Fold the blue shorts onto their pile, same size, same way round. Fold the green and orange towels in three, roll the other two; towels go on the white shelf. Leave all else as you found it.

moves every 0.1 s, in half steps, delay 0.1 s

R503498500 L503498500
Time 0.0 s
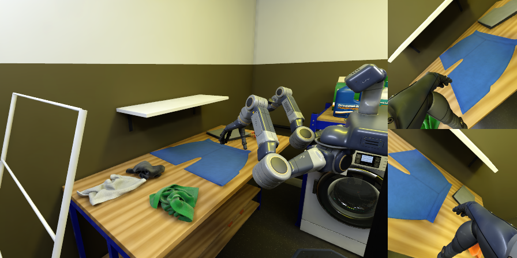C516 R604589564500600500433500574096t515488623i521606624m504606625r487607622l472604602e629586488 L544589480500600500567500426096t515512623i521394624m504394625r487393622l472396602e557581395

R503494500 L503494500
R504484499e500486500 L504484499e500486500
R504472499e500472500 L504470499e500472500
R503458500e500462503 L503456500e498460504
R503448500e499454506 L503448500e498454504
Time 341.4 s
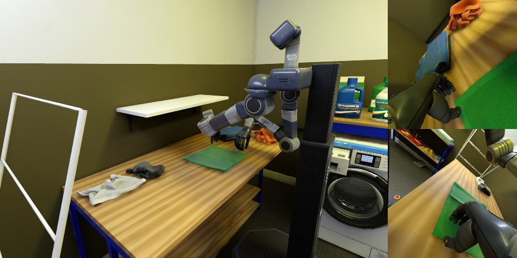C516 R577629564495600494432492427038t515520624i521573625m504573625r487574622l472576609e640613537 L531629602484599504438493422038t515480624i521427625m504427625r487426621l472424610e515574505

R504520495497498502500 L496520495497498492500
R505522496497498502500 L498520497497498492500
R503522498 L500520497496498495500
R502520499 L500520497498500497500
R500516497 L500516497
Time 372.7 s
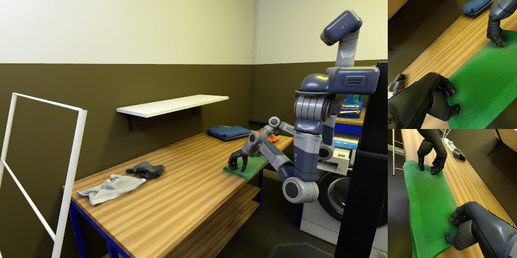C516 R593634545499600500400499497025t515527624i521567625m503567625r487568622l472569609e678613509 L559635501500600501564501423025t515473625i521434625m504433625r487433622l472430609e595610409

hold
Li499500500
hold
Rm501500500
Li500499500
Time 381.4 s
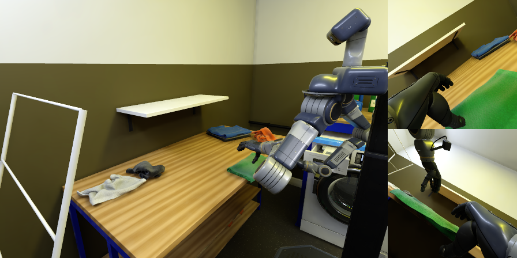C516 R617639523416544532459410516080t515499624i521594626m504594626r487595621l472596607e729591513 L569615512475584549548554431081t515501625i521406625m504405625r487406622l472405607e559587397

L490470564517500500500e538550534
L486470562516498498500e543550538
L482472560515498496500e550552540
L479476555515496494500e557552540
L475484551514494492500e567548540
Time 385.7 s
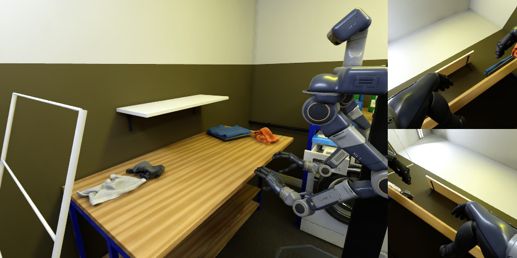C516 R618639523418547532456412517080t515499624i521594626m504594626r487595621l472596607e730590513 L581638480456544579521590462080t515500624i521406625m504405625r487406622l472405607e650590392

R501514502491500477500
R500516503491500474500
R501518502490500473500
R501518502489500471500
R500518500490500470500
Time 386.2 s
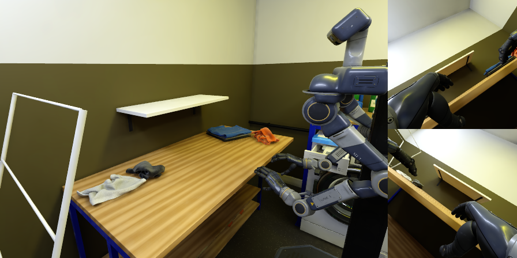C516 R618645523431567526437426525080t515499624i521594626m504594626r487595621l472596607e734586509 L581638480456544579521590462080t515500624i521406625m504405625r487406622l472405607e650590392

R500518500490500470500
R500518500489500471500
R501520502489500471500
R501520502489500471500
R500520500489500471500
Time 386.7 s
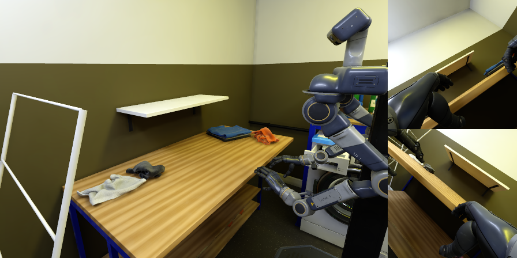C516 R619651523453586518419450531080t515499624i521594626m504594626r487595621l472596607e732587491 L581638480456544579521590462080t515500624i521406625m504405625r487406622l472405607e650590392

R497518500490498473500
R498518501490498473500
R500518503489500476500e419516413
R500514503490500480500
R500510503494500485500
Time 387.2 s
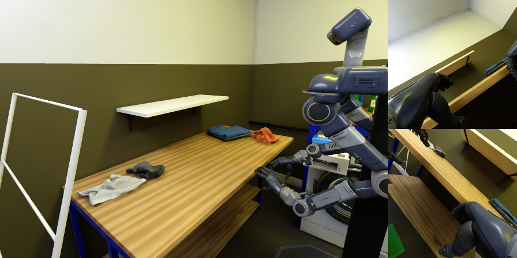C516 R620656523476597509410474535080t515499624i521594626m504594626r487595621l472596607e713591466 L581638480456544579521590462080t515500624i521406625m504405625r487406622l472405607e650590392

R501506502
hold
hold
hold
hold
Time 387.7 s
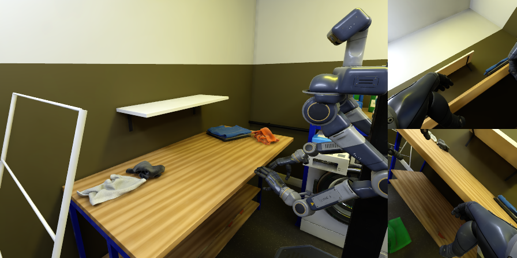C516 R620657523480598507409479535080t515499624i521594626m504594626r487595621l472596607e711592465 L581638480456544579521590462080t515500624i521406625m504405625r487406622l472405607e650590392

hold
R498500501
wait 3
R500502500 L500502500
R500508500e499508498 L500508500e498508497
R501516502e499518498 L500516500e498518497
R500524500e499526498 L500524500e500526500
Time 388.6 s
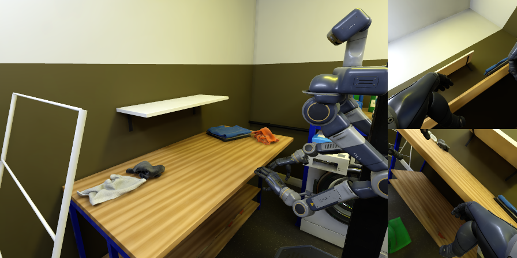C516 R620659524480598507409479535080t515499624i521594626m504594626r487595621l472596607e711594465 L581639480456544579521590462080t515500624i521406625m504405625r487406622l472405607e650592391

R500532500e500532500 L500532500e500532500
R500540500e500538500 L500540500e498540501
R500546500e500542503 L500548500e497544502
R500550500e501544504 L500550500e497546502
R500548500e501544504 L500546500e498544501
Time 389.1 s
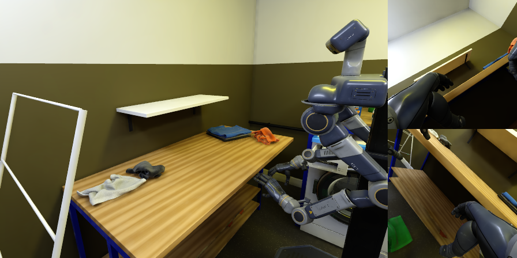C516 R620670524480598507409479535080t515499624i521594626m504594626r487595621l472596607e711604465 L581650480456544579521590462080t515500624i521406625m504405625r487406622l472405607e649603392

R500542500e500542500 L501542502e500542500
R500538500e500540500 L500540500e500540500
R502540499e500540500 L500540500e500540500
R502542499e500540500 L500542500e500540500
R500540500e500540500 L500538500e502540499
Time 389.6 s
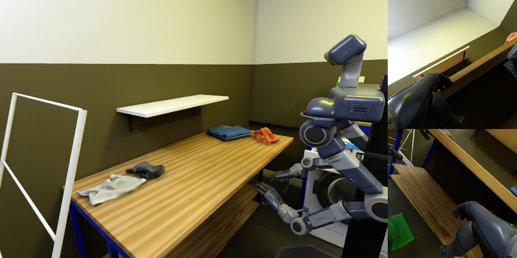C516 R620682523480598507409479535080t515499624i521594626m504594626r487595621l472596607e711616466 L581662480456544579521590462080t515500624i521406625m504405625r487406622l472405607e649615392

R500540500e500542500 L500540500e502540499
R500538500e499542498 L500540500e502540499
R500540500e500542500 L500540500e500540500
R500540500e500540500 L502540499e502540499
R501542502e500542500 L500542500e500540500
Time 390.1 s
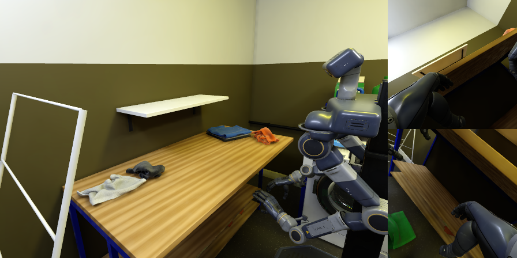C516 R620693523480598507409479535080t515499624i521594626m504594626r487595621l472596607e711627466 L581674480456544579521590462080t515500624i521406625m504405625r487406622l472405607e649626392

R500540500e499540498 L500540500e500540500
R500540500e500540500 L500540500e500540500
R500542500e501542502 L500540500e500540500
R500538500e500542500 L500538500e502540499
R500540500e499542498 L500540500e500542500
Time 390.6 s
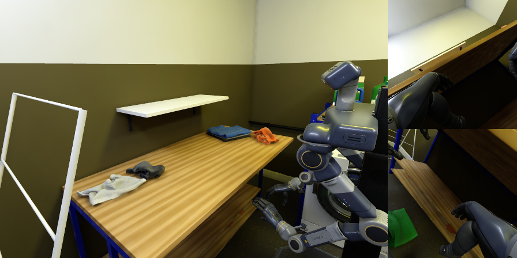C516 R620705524480598507409479535080t515499624i521594626m504594626r487595621l472596607e711639466 L581685480456544579521590462080t515500624i521406625m504405625r487406622l472405607e649638392

R500542500e499542498 L500542500e500542500
R500542500e500542500 L500542500e500542500
R500540500e500542500 L501542502e500540500
R500542500e500542500 L501542502e500540500
R500540500e500542500 L500540500e500540500
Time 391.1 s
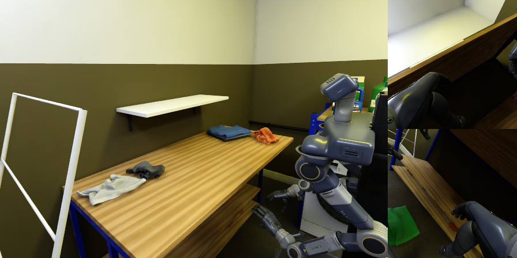C516 R620716524480598507409479535080t515499624i521594626m504594626r487595621l472596607e711650465 L581697480456544579521590462080t515500624i521406625m504405625r487406622l472405607e649650392

R500540500e500542500 L500540500e500540500
R500538500e499540498 L500538500e502538499
R500532500e499538496 L500532500e503536498
R500522500e499532496 L500522500e505528496
R500514500e500518497 L500514500e503516498
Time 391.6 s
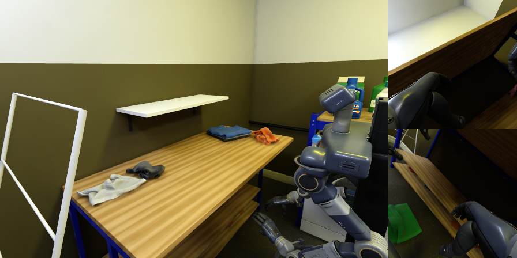C516 R620726524480598507409479535080t515499624i521594626m504594626r487595621l472596607e711661465 L581707480456544579521590462080t515500624i521406625m504405625r487406622l472405607e650660392

hold
hold
hold
hold
B498504500
B493515500
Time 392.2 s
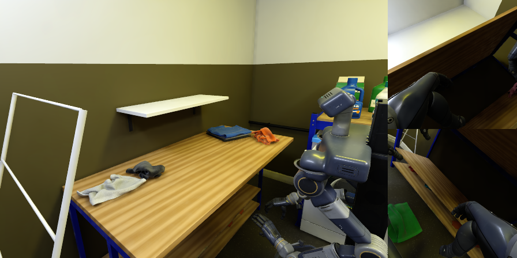C516 R620727524480598507409479535080t515499624i521594626m504594626r487595621l472596607e710662464 L581708480456544579521590462080t515500624i521406625m504405625r487406622l472405607e650660391

B487529499
R499498496 B482540499
B480543499
B481540499
B486529499
